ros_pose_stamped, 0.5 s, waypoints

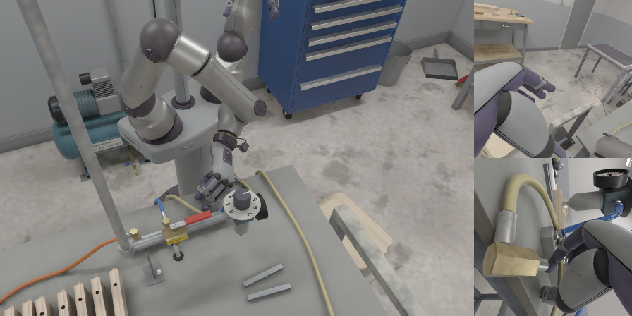R 425 -314 937, -15 -75 -64, 89 -39 25, 2, tips 15 33 136, 24 69 138, 5 35 97, -11 30 86. L 253 42 1262, 55 -52 -66, -68 -74 2, 106, tips 17 12 136, 28 -115 137, 5 -115 138, -18 -116 134. Camera 891 -684 1754, -46 49 -74, 72 69 2
right_pose: {position: {x: 0.4249, y: -0.3140, z: 0.9372}, orientation: {x: 0.787, y: 0.451, z: -0.276, w: 0.318}}
right_gripper: {position: 0.0022}
right_thumb: {thumb_x: 0.0148, thumb_y: 0.0334, thumb_z: 0.1364}
right_index: {index_x: 0.0240, index_y: 0.0687, index_z: 0.1379}
right_middle: {middle_x: 0.0055, middle_y: 0.0355, middle_z: 0.0966}
right_ring: {ring_x: -0.0109, ring_y: 0.0303, ring_z: 0.0862}
left_pose: {position: {x: 0.2532, y: 0.0421, z: 1.2620}, orientation: {x: 0.849, y: -0.326, z: 0.384, w: 0.158}}
left_gripper: {position: 0.1056}
left_thumb: {thumb_x: 0.0165, thumb_y: 0.0121, thumb_z: 0.1357}
left_index: {index_x: 0.0284, index_y: -0.1149, index_z: 0.1373}
left_middle: {middle_x: 0.0055, middle_y: -0.1155, middle_z: 0.1378}
left_ring: {ring_x: -0.0176, ring_y: -0.1161, ring_z: 0.1338}

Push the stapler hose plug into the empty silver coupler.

right_pose: {position: {x: 0.4254, y: -0.3135, z: 0.9349}, orientation: {x: 0.788, y: 0.451, z: -0.274, w: 0.318}}
right_gripper: {position: 0.0030}
right_thumb: {thumb_x: 0.0235, thumb_y: 0.0326, thumb_z: 0.1368}
right_index: {index_x: 0.0238, index_y: 0.0683, index_z: 0.1380}
right_middle: {middle_x: 0.0055, middle_y: 0.0355, middle_z: 0.0958}
right_ring: {ring_x: -0.0109, ring_y: 0.0304, ring_z: 0.0864}
left_pose: {position: {x: 0.2533, y: 0.0420, z: 1.2620}, orientation: {x: 0.849, y: -0.326, z: 0.384, w: 0.158}}
left_gripper: {position: 0.0724}
left_index: {index_x: 0.0284, index_y: -0.1139, index_z: 0.1373}
left_middle: {middle_x: 0.0055, middle_y: -0.0387, middle_z: 0.1035}
left_ring: {ring_x: -0.0111, ring_y: -0.0314, ring_z: 0.0904}
